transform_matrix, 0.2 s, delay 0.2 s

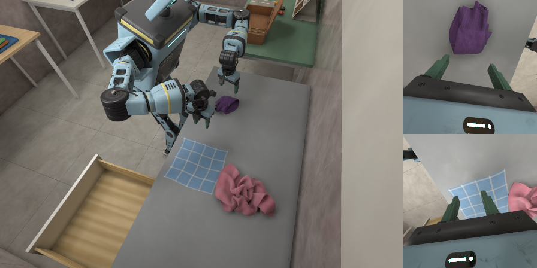R 453 -307 982, 1 0 -100, 100 0 1, 50. L 454 14 941, 3 12 -99, -97 22 0, 90. Base. Camera 772 -844 1792, -30 49 -82, 88 47 -4
right matrix: 0.004 1.000 0.010 0.453 1.000 -0.004 0.004 -0.307 0.004 0.010 -1.000 0.982; gripper: 0.050
left matrix: -0.222 -0.975 0.029 0.454 -0.967 0.224 0.124 0.014 -0.128 -0.001 -0.992 0.941; gripper: 0.090
base: 0.000 0.000 0.000

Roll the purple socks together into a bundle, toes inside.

right matrix: 0.004 1.000 0.009 0.453 1.000 -0.004 0.004 -0.307 0.004 0.009 -1.000 0.981
left matrix: -0.260 -0.963 0.065 0.447 -0.935 0.268 0.231 -0.059 -0.240 -0.001 -0.971 0.911
